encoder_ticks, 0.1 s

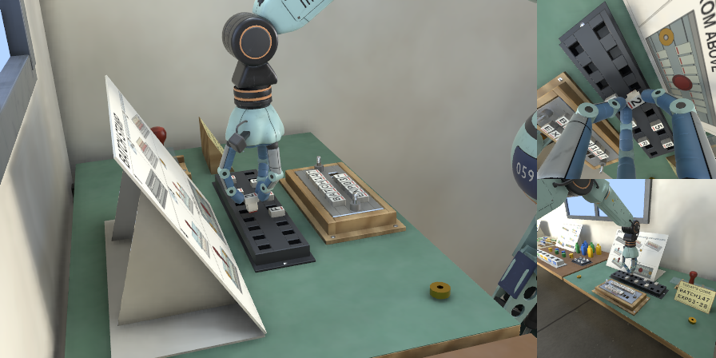R joints 2 48 69 1 55 61, 613 -20 892, 1 0 -100, 44 -90 0, 18, tips 0 -9 146, 28 16 148, -8 4 147. Torso joints 283. Base. Camera 880 904 1307, -27 -88 -38, -95 32 -5
2070,2595,2838,2055,2670,2746,18,0,-9,146,28,16,148,-8,4,147,283,0,0,2048

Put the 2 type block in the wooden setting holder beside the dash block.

2085,2531,2940,2058,2634,2729,14,0,-8,146,25,14,147,-7,4,146,283,0,0,2048
